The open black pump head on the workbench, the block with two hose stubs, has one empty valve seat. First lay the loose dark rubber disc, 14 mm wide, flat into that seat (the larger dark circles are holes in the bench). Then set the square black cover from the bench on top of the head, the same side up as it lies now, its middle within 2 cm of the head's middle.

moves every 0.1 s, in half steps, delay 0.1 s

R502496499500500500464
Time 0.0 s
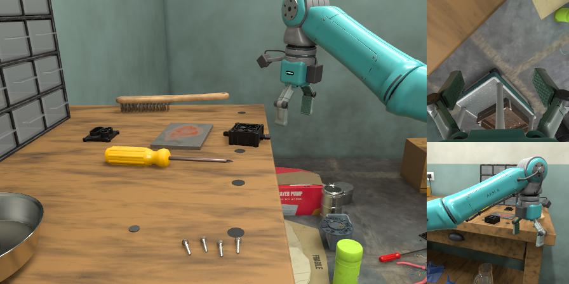C520 R542556450496600503567500574096

R507498496503498503500
R515500489508496508500
R522500478513492513500
R528496470516488518500
R527492455517486523500
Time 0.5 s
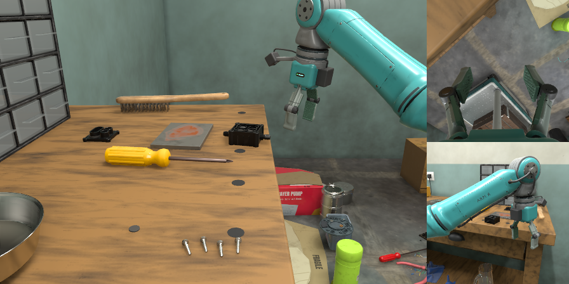C520 R547556445484598514562499579060

R523484440517484525500
R514478425517484525500
R502472414515482524500
R489468409511482521500
R479468409509482521500
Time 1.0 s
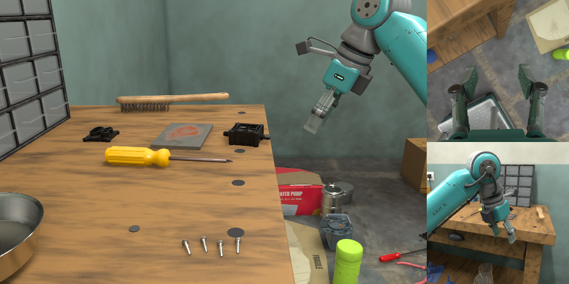C520 R548550426462590523550499587060

R468470410506482520500
R461472413504482517500
R455474413503484515500
R451476414503484515500
R448478416501484515500
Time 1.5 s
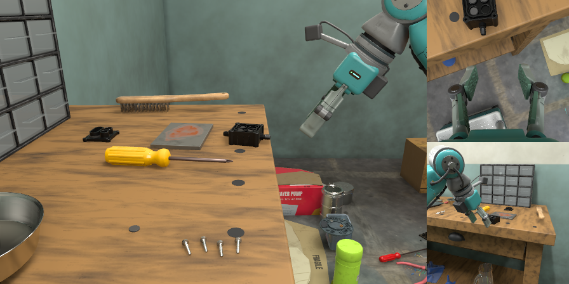C520 R537543402445581520536501593060

R446480417501484513500
R443482419501486513500
R441484418501486513500
R441486418502486511500
R441486420502486511500
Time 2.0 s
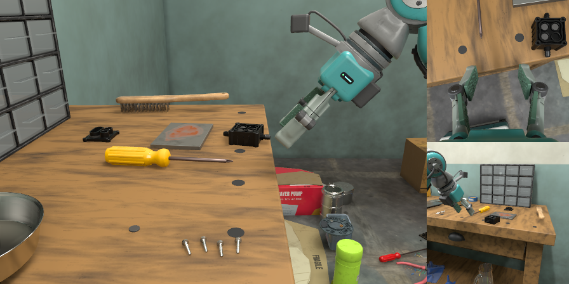C520 R522539379435575514523502597060

R443488421501486513500
R443490421501488513500
R441490420503488513500
R441492420503488513500
R444496423504488511500
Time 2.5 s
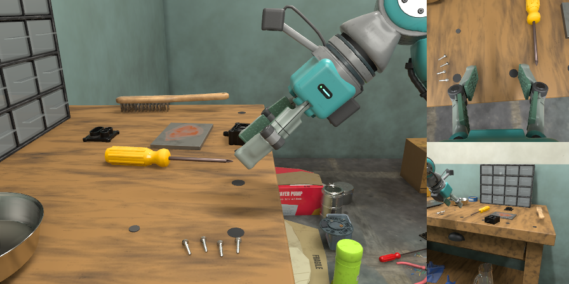C520 R505537357426567507511502599060

R449498430502488511500
R457498440502490511500
R465498450502492509500
R472500461501492506500
R480500473501494506500
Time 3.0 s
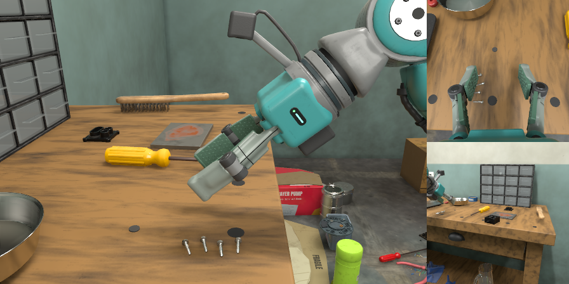C520 R493537341420560502502500600060

R489498485
R498498493
hold
hold
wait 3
R504496501
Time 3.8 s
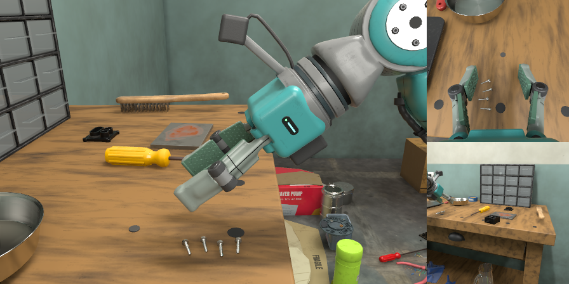C520 R492537339420559501502500600060

hold
hold
R498498500500500500466
R483506502
R468514505
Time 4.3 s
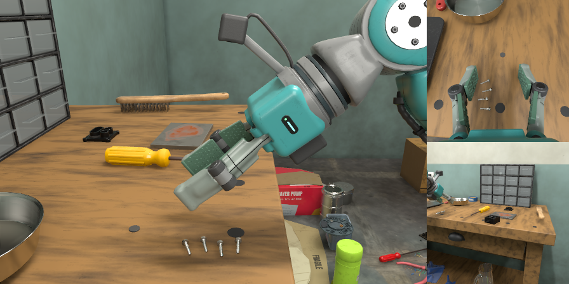C520 R489538340420560501501500600060

R453520509
R446524512
R451526509
R459522507
R474520504
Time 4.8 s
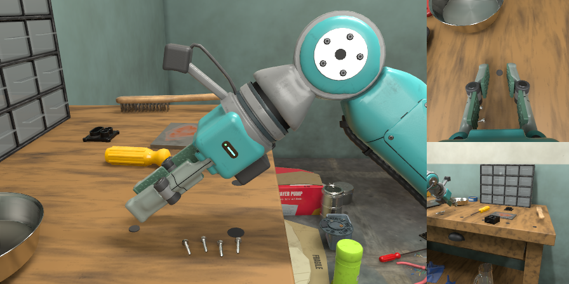C520 R477545342420560501501500600026

R487518501
hold
hold
R502498500
hold
R502500499500500500490
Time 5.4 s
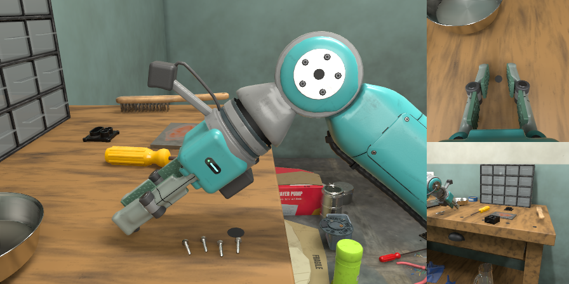C520 R475548342420560501502500600026

R502504499
R502508500
R502508500
R502504500
hold
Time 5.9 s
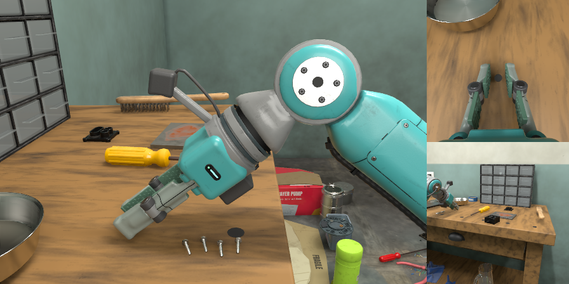C520 R475549342420559501502500600016

hold
hold
hold
R502500500500500500492
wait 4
R502500499
hold
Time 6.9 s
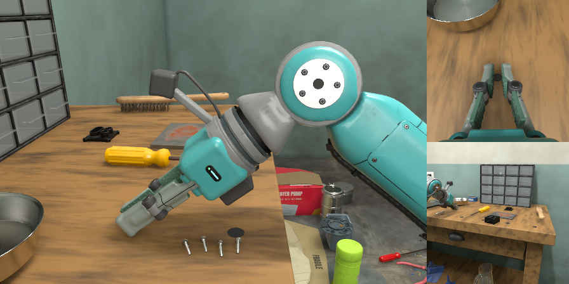C520 R475549342419559501502500600011

hold
R502490499500500500506
R504470501
R505452505
R507444512
R507454512
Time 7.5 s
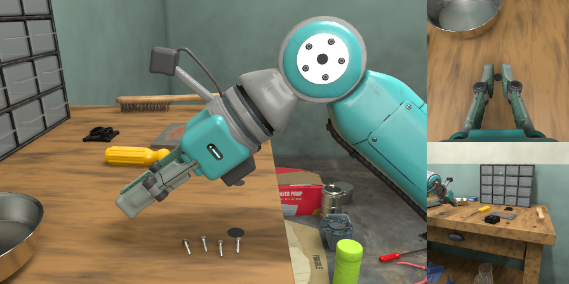C520 R476541344419559501502500600011

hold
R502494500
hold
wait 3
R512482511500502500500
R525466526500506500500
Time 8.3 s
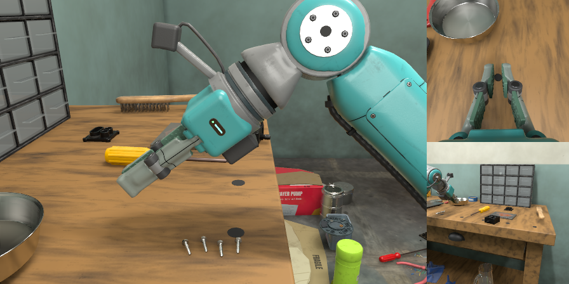C520 R477538345420559501502500600011

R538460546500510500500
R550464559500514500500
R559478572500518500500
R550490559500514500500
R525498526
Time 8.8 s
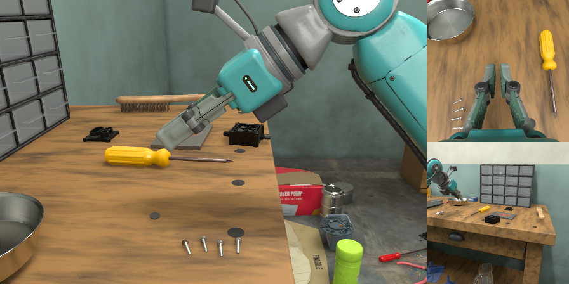C520 R489530360420559511514500599007

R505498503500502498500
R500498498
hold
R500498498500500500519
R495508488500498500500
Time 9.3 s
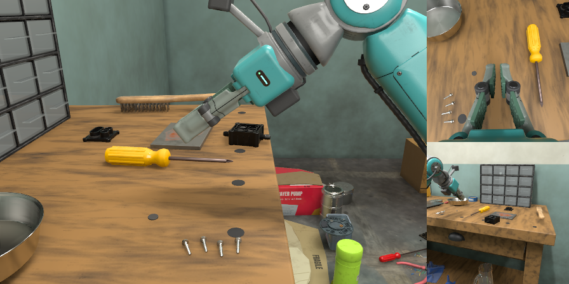C520 R490530361421560512515500599007

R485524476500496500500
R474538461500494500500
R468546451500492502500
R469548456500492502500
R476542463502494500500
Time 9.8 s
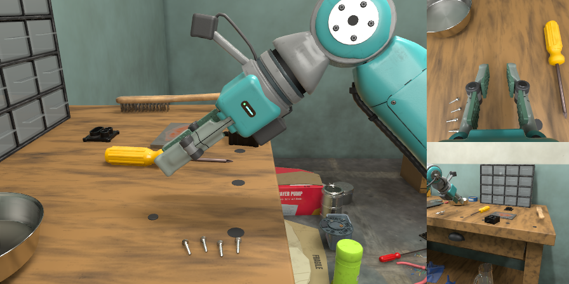C520 R483541351420560507509500600026

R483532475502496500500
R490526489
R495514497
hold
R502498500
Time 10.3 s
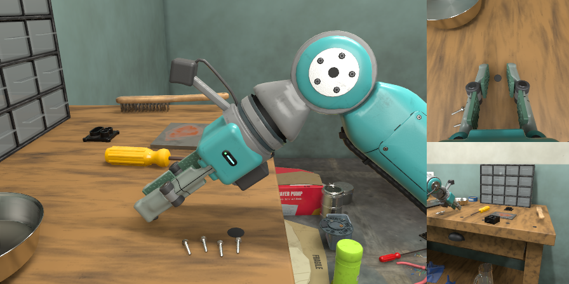C520 R480548348420559506508500600026

R502498500
R502498499500498500490
R502502499
R502506500
R500508500
R500506498
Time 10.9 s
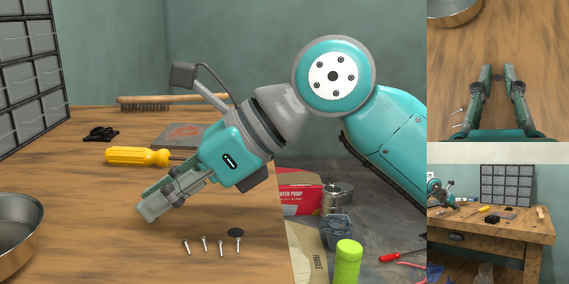C520 R480549348420560506507500600016

R502502499
hold
hold
R502502499500500500493
hold
hold
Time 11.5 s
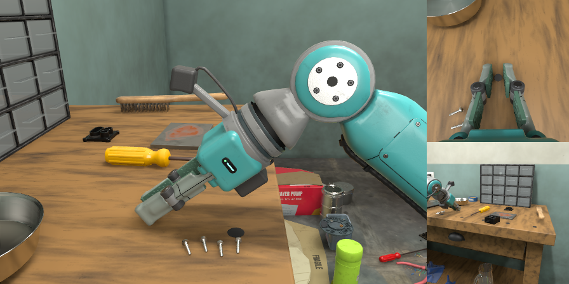C520 R480549348419559506507500600016

hold
hold
hold
R502500500500500498497
hold
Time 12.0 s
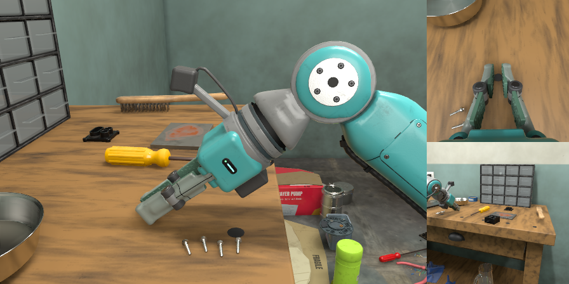C520 R480549348420559506507500600011

R502494500
R503474503
R505454505
R507446512
R509452513
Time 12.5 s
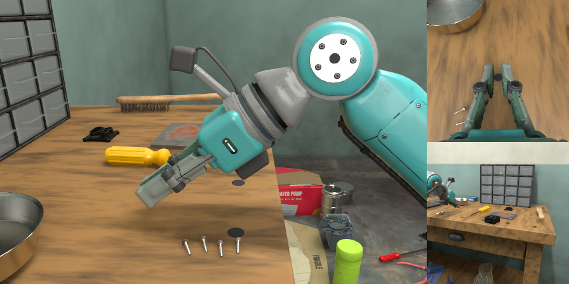C520 R481540350420559506507499600011

hold
R502492500
hold
hold
R512484511500504500500
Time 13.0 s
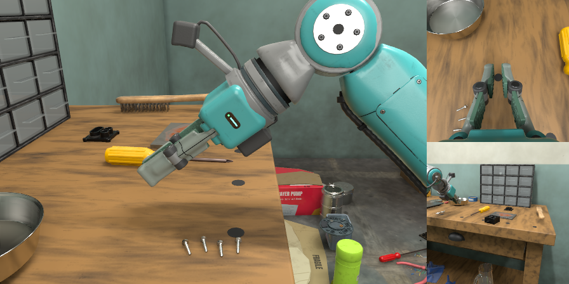C520 R481539350420560506507500600011

R521470524500506500500
R533464541500508500500
R545466554500512500500
R555474564500516500500
R559488570500518500500
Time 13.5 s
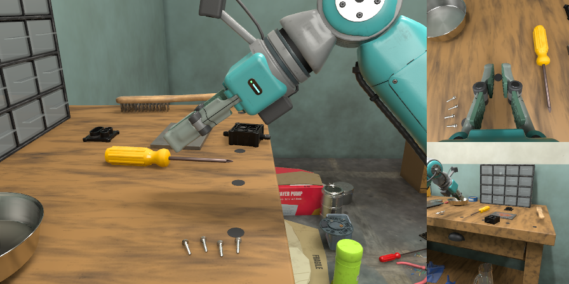C520 R491531363421560514517500599011

R561496572500518500500
R560498574500516500500
R560498574500516500500
R561498572500518500500
R561502572500518500500
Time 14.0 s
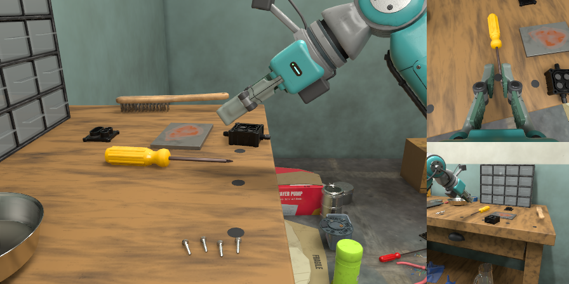C520 R507531383424559526532500595011

R559506570502518500500
R555512564502516500500
R548514557500514500500
R540514547500512498500
R532512537500510498500
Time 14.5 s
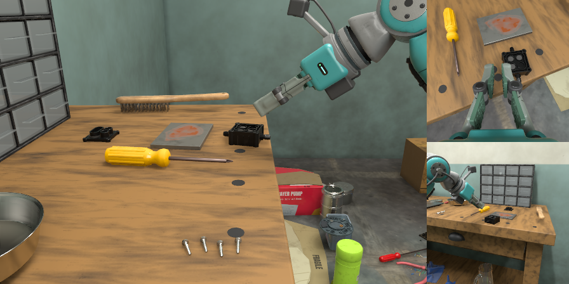C520 R521534400428559536545500589011

R525510526500508500500
R518508519
R510504509502502500500
hold
R502498499500502500500
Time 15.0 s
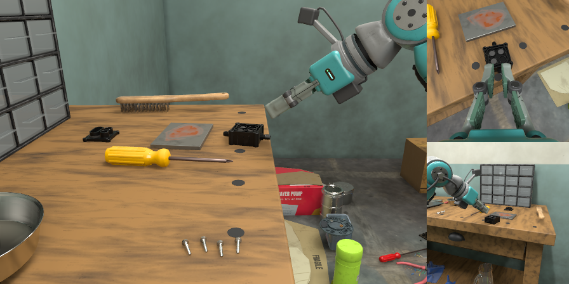C520 R524537405429559539548500588011

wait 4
R500496498
hold
hold
hold
R487504511
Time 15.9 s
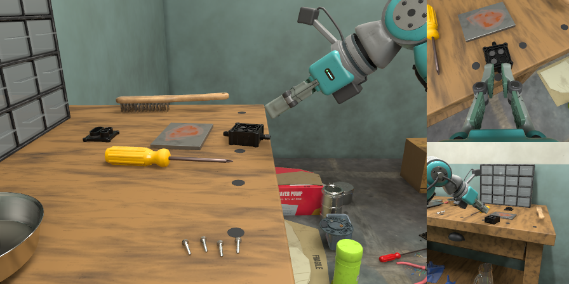C520 R524536405430559539549500587011

R472510524
R466510529
R471510528
R479512520
R487512511
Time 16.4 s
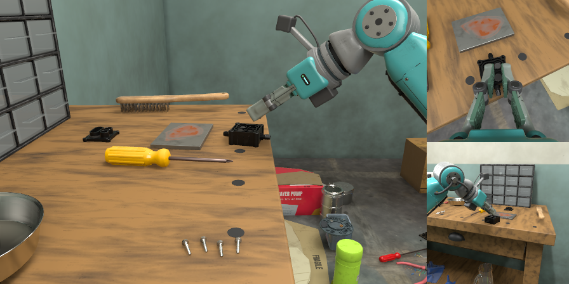C520 R516540411430560539548500587011

R495510505
R500510502
R502506499
hold
hold
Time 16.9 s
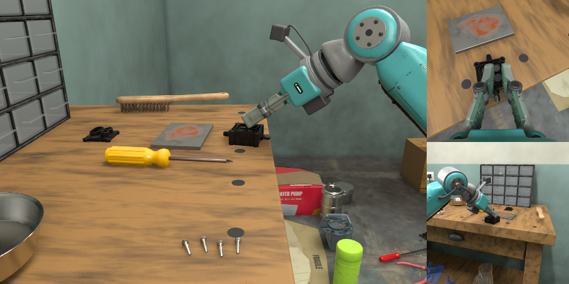C520 R515543412430559539549500587011

hold
R502496500
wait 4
R502498499500500500513
hold
R502496500
hold
hold
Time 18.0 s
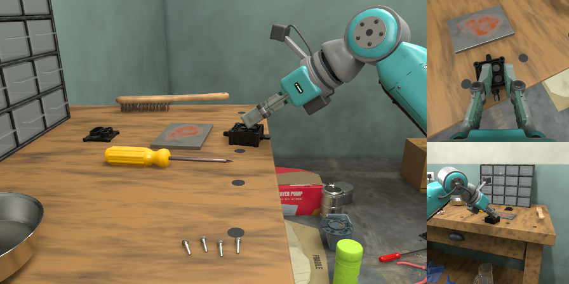C520 R515542412430559539549500587024

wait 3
R502494499
R504492499
R520494509
R535496519
R525500514
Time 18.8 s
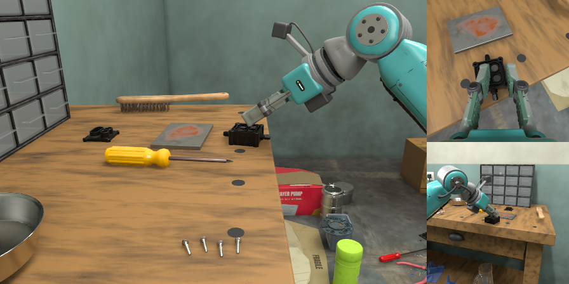C520 R518542414430559539549500587024

R509504504
R500504500
R498500500
R498498500
R498498501
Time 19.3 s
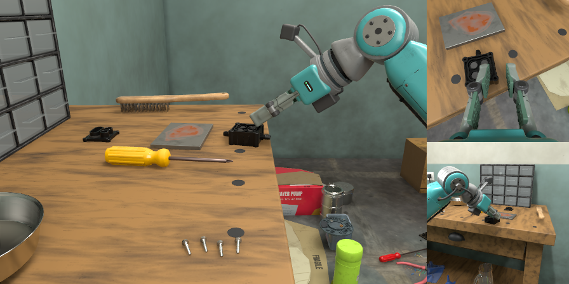C520 R520543415430559539549500587024

R498498501
R498498501
R498494500
R499490498
R489490485
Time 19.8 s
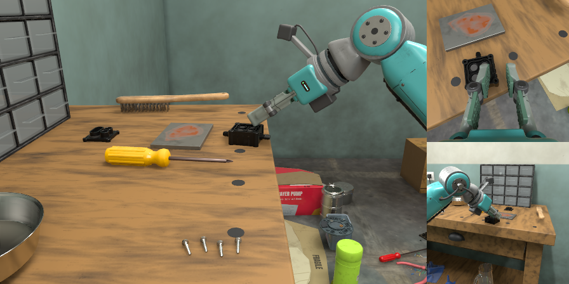C520 R519542416430559539549500587024

R479494474
R486498482
R496498493
hold
hold
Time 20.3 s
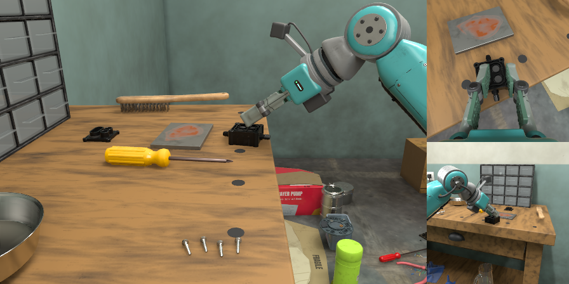C520 R515542412430560539549500587024

R489480502500498500540
R474460504502496500540
R452450505501494502540
R431450506500494502540
R416464507501492502536
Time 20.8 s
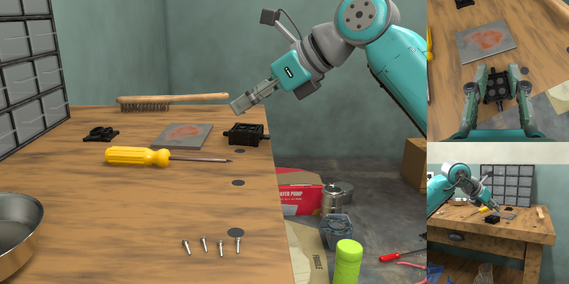C520 R505533414428559537545500589056

R405482508501490504500
R401492509501490504500
R401496509503490505500
R401500509503490505500
R404502508501490504500
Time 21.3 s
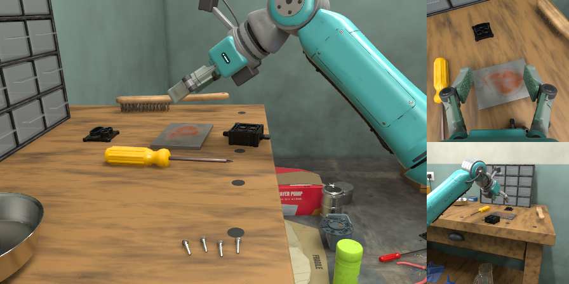C520 R480531416423556531538500593074

R410508507501492502500
R420514508501492502500
R433516507501492504500
R447516506
R462512503501498502500
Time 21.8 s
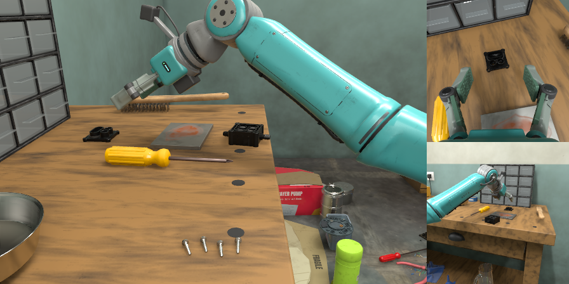C520 R457534418420554525530501595074

R475510500501498502500
R488504499502498500500
hold
hold
hold
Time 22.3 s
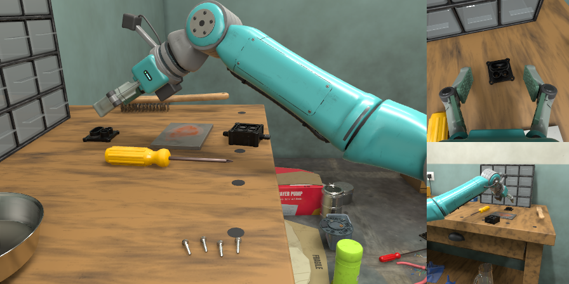C520 R452536418419554524529500596074

hold
R488510505500500502494
R474524512
R468530513
R471530511
R480530507
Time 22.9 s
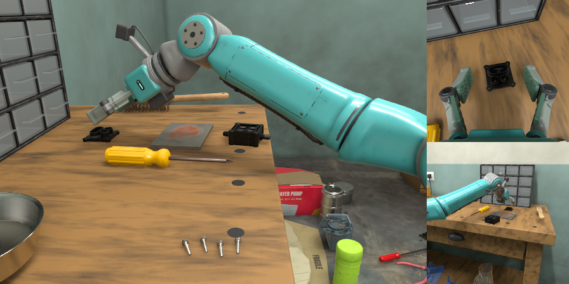C520 R446542421419553524528500596073

R489528504
R498522501
R502518500
R502508500
hold
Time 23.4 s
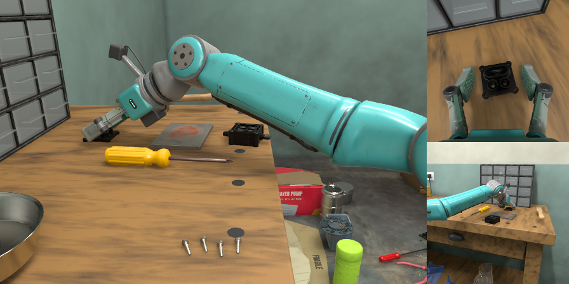C520 R443550422419553524529500596068

hold
R502498499
R502498499500500500460
hold
hold
hold
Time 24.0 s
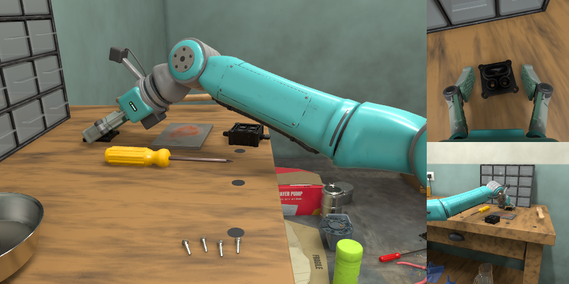C520 R443550422419553524529500596067

hold
hold
R500494498
R502476499
R505454497
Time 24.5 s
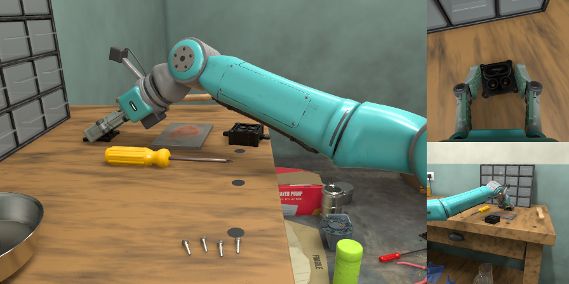C520 R443549422419553524529500596050

R511442498
R513444497
R511464498
R504486499
hold
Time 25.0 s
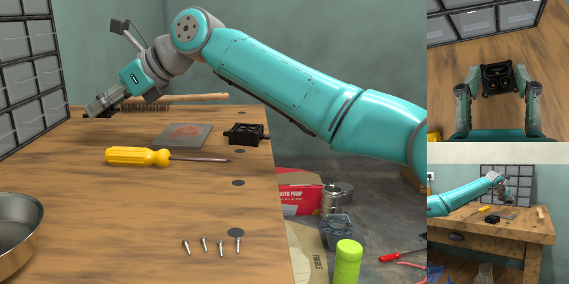C520 R445538422419553524529500596050

hold
R520488494500502500500
R541480491500504500500
R562480490500506500500
R577482488500508500500
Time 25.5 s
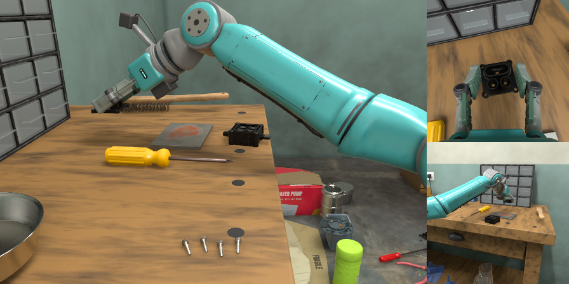C520 R453535421420553527532500595050

R588488484500508500500
R592494483500508500500
R594498484500508500500
R594500484500508500500
R592502485500508500500
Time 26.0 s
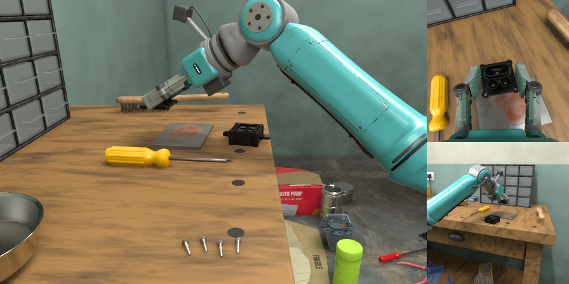C520 R481534416422553534540500592050

R586504486500508500500
R575504487500506498500
R562504488500506498500
R547504491
R536502494500504500500
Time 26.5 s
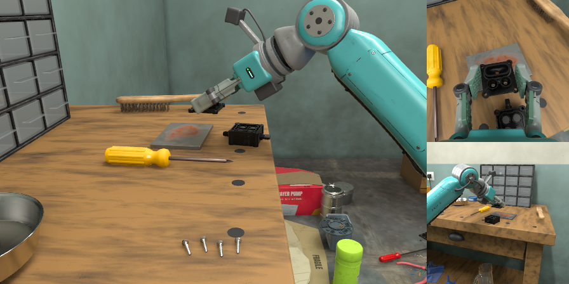C520 R497535413424553538544499590050

R521500497
hold
hold
R520502494
R541508491
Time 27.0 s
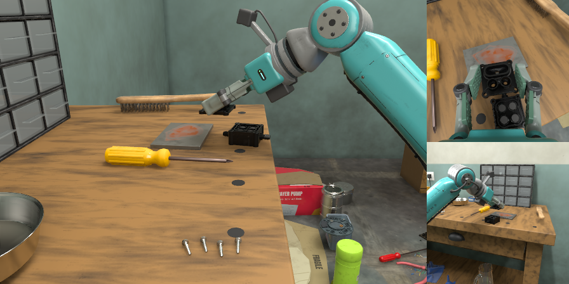C520 R503536413425553539546499589050

R551510492
R549510491
R539516493
R526520496
R513520497
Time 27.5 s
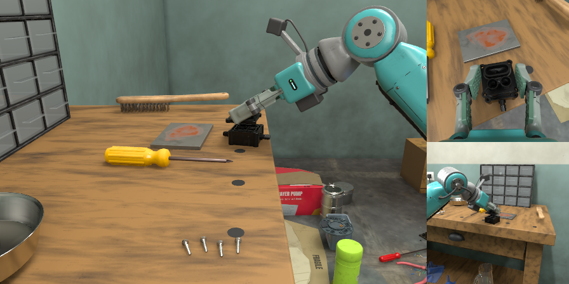C520 R512541411425553539545499589050

R505516497
R502508499
hold
R502498500
hold
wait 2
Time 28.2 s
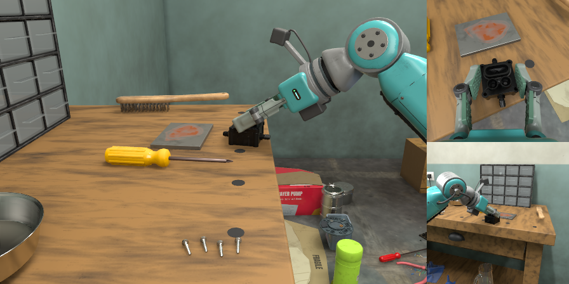C520 R513543411425553539545500589050

R502498500500500500520
hold
hold
R500498498
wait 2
R502488499
